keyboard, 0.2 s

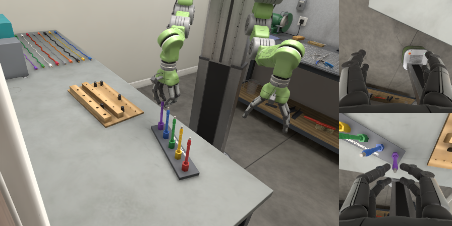R 24 521 896, 0 100 0, -79 0 62, 20, tips 19 -18 147, 18 18 147, -18 18 146, -18 -18 146. L 401 493 762, 0 100 0, -86 0 51, 126, tips 18 74 147, 18 -74 147, -18 -74 147, -18 74 147. Base. Camera 670, 4 54 84, 100 -8 0

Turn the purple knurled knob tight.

R> a4 w2 q15 x9 thumb 0 4 0 index 0 -4 0 middle 0 -5 0 ring 0 5 0
